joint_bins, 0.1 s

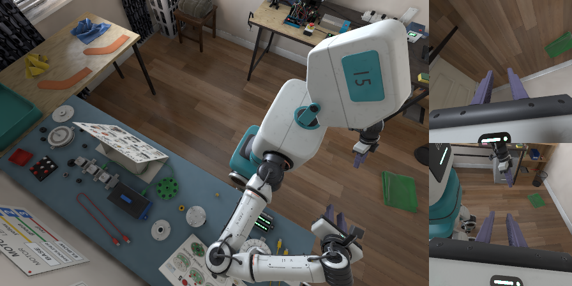R joints 104 97 -75 127 -39 77 -41, 309 -226 386, 16 75 -64, 98 -21 0, 30. L joints 88 57 -97 127 -117 67 -127, 462 171 153, 42 -18 -89, 39 92 0, 36. Torso joints 379. Base. Camera -38 -503 1100, -20 37 -91, 86 51 1

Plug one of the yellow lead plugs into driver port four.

128 128 128 128 128 128 128 59 128 128 128 127 128 128 128 72 128 128 128 127
